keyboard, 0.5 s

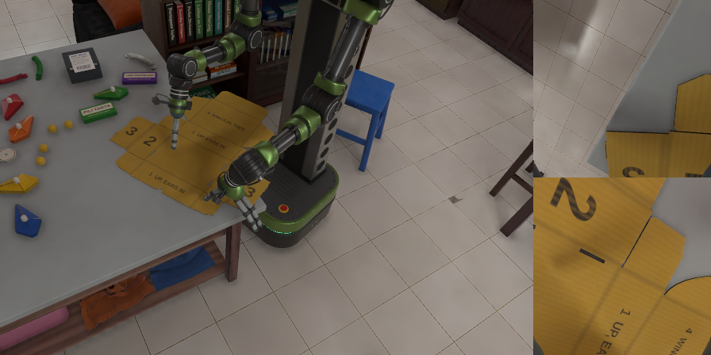R -231 1090 1109, -19 97 15, -8 -16 98, 126, tips 0 -103 127, 12 102 129, -12 102 129. L -8 1104 743, 5 97 -23, -79 17 58, 126, tips 0 102 127, 12 -101 129, -12 -101 129. Base. Camera 1886, 7 77 63, 100 -9 0

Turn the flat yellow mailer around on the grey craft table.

R> a84 r4 w65 e18 j1 L> f1
